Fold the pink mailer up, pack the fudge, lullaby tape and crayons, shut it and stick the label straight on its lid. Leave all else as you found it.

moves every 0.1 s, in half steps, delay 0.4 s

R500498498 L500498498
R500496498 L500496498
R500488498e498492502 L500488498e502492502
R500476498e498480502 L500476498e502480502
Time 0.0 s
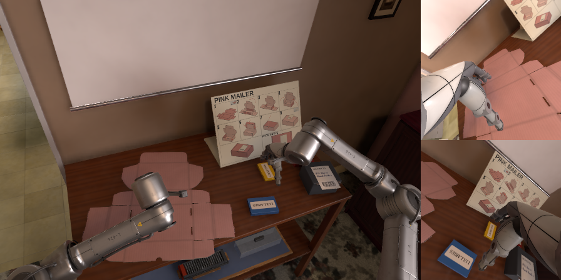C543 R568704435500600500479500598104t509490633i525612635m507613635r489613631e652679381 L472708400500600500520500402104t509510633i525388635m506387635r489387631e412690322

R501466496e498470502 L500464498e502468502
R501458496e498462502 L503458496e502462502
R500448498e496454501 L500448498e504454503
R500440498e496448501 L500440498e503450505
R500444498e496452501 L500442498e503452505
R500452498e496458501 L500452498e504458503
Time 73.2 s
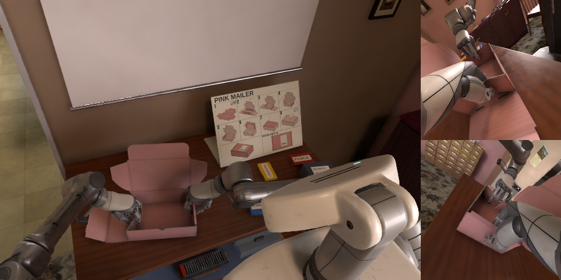C543 R502735410483598502402483496000t517540633i518560632m507550565r489546560e622689406 L448739399513599502402513484000t521440629i521426638m507451568r488452605e408673314

Rt502524490i502487494
Rt502524490
Rt502524490
Rt502524490 Lr499500501
Rt502524490
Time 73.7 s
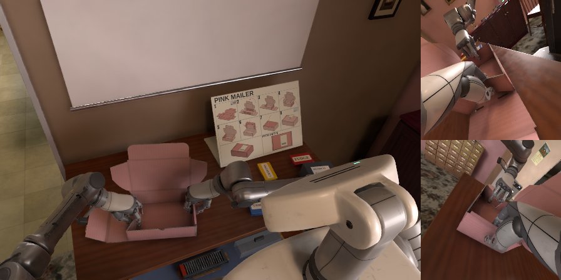C543 R502735410484599502401484496000t517540633i518560632m507549565r489546560e622689406 L448739399513599502402513484000t521439628i522425639m507451568r488451606e408673314

R506542499494500509500t502524490
R508532499494500525500t502524490 Li499510499r500499501
R510526500495502534500t502524490
R510524500494502536500t502524490 Li499511498
R508526499494502536500t503524490 Lt504481487r499499501
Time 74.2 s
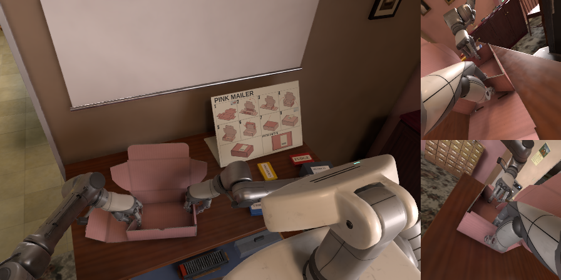C543 R502735410484599502401484496000t517540633i518560632m507549565r489546560e622689406 L448739399513599502402513484000t521438628i522425639m507451568r487450607e408673314

R506528499495500534500t502524490
R504532499496502524500t502524490m500498499
R500536498498502512500t502523491
R498540498498502502500t502522492m500499499
R498544498496500497500t502522492
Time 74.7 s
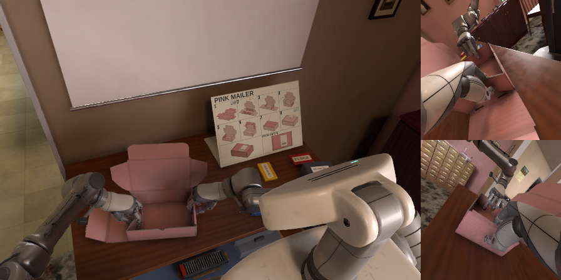C543 R502734410459591500409459496000t517540632i518562633m507551569r489546560e632695399 L448739399513599502402513484000t521437627i522423639m507451568r487449608e408673314

R496546497t502521492m500498499
Rt501520491
R496544497495502495500t501520492
Rt501520492m500498499
Rt501520492
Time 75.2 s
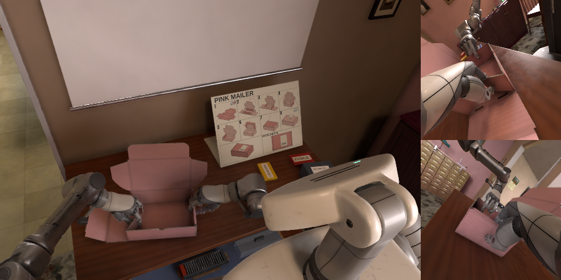C543 R503735410449586500414449496000t518543632i517564634m507552571r489546560e635697396 L448739399513599502402513484000t521437627i522423639m507451568r487449609e408673314

Rt501520492
Rt502521491i504480492 Lt504484489i499510498
R494538497495500491500t502522490i504479491 Lt502493496i500504499
R492532497495500483500t502522491 Lt500501500i500499500
R490526496496500477500t502522491 L500490502500502502500
R490520496496500475500t502522491 L500478502499504506500t500501500
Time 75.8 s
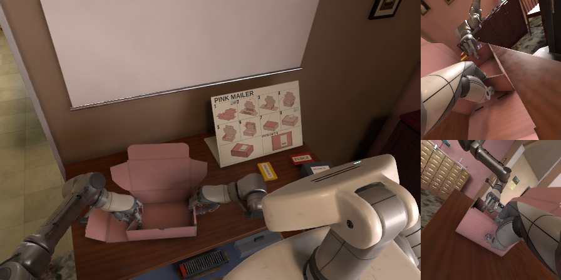C543 R503735410449586501414449496000t518544631i517565634m507553571r489546560e635697396 L448739399513599502402513484000t521437627i522423639m507451568r487449609e408673314

R490514496497500471500t502522490m500497500 L498470502499504506500i500499500
R490508496498500465500t502522490m500497500 L497470504t499507502i499502499m500501503r503505492
R490508496497500471500t502524489i501478490m500497500 L495480517t496520505i496504498m500501506r504508480
Rt502525489i501478490 L497492532t495526505i496503498m500500506r503506475
R501510496497500493500t503526488 L497498544t496523503i497499498m500500507r500504478
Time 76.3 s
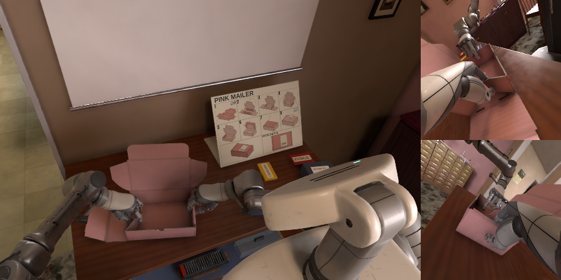C543 R503735410460591501409460496000t518544632i520564634m507552569r489546560e632695398 L448737399511599502402511485000t521440628i522421639m507451567r487449609e408672314

Rt503527488 L499498544t497516501i498495498m500500506r499500487
Rt502526488 L499500530t498510501i498497499m500501505r499502493
Rt502526488 L500500512i499500500r499500494
Rt502526488 Li500502500
Rt502526488 Li500502500
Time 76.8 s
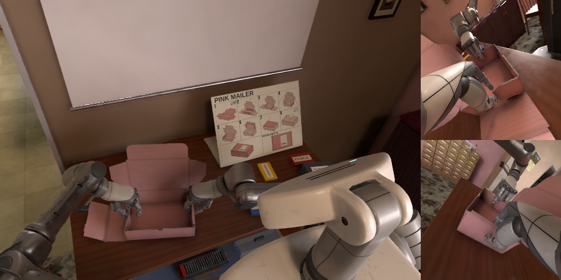C543 R501734410476597500403476497000t518543633i517563633m507549566r489546560e625691404 L447733405510599501402510486011t516465633i518424636m507452575r490457582e409670320

Rt502526488
Rt502526488
Rt502526488
Rt501526488
Rt501526488
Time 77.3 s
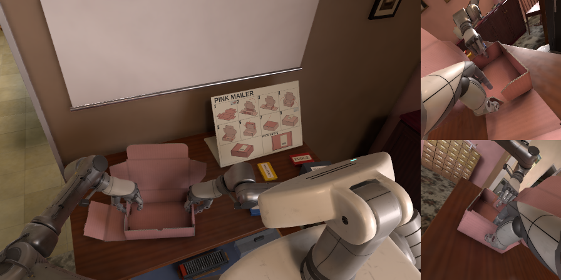C543 R502734410476597500403476497000t518544633i518563634m507549566r489546560e625691404 L447733409510600501401510486021t514475634i516423635m507453580r489457572e411670323

Rt501526488i504478490
Rt501526487
Rt501526488
R503512496498500500500t501528486i495478489 L500502500t501496500i500503500
R503512496497500504500t502528486i494478489 L498502500t501494500i500505500
R501512496497500506500t502529485 L498500500i500505500
R500512498497500508500t503529486i496477489 L496498501t501495500i500506500
R500512498499500508500t503528486 L496500501t501496500i500506500
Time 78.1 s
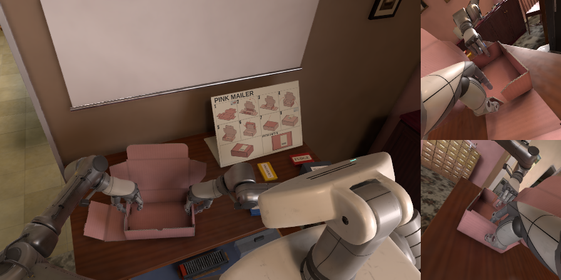C543 R502734410476597501403476497000t518544633i528563634m506549566r489546560e625692404 L447733409510600502401510486021t514475634i516423636m507453580r489457572e411670323

R500512498499502508500t503529485 L494500501t501496500i500506500
R498512500499502508500t503529485 L496500501t501495500i501506500
R498512500499502508500t503529485 L496498501t501495500i501506500
R500514500499502508500t503529486 L496500501t501495500i501506500
R502518498499502508500t502529486 L494500501t501495500i500506500
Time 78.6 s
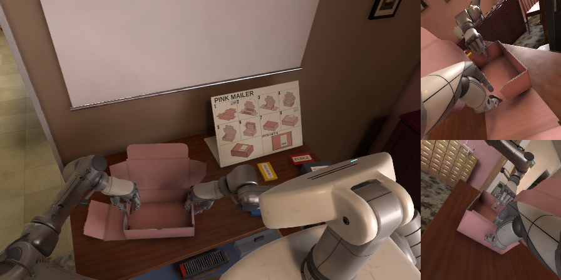C543 R501734410470595500405470498000t517543633i517563633m507549567r489546560e627693402 L446734410510600501401510486009t516467634i517432636m507453580r489457572e411670324

R502524498499500508500t502528486 L496500501t501495500i500506500
R502528498t503528486i505476488 L498502500t501495500i501505500
R502534498t503528486 L500504498i501504499
R502540498498502498500t503528486 L501508496t501490496i502512495m500500499r500499499
R502544498497502493500t503527486 Lt502478490i504524489m500500497r500500497
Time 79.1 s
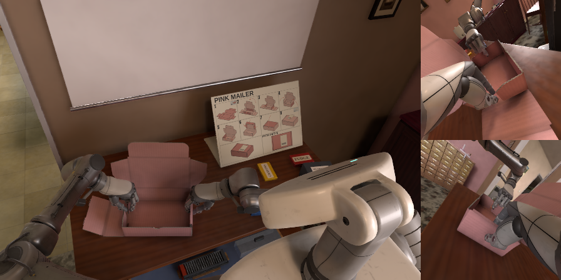C543 R501734410463593500407463498000t518544633i517564634m507550569r489546560e629696399 L444734410510600502401510486000t517460635i517441636m507453580r489457572e411670324

R502546500498502488500t503527487m500498499 L500506498t503473488i505527487m500500496r500500497
R500548500497502481500t503527487m500498499 Lt502479491i504520490r500500497
R500548500496502475500t503526487 Lt501488495i502513495m500500497r500500497
R498548500497502471500t503526487i505474488 Lt501487495m500500497r500500497
R498548500497502467500t503526487 Lt501486495m500500497r500500497
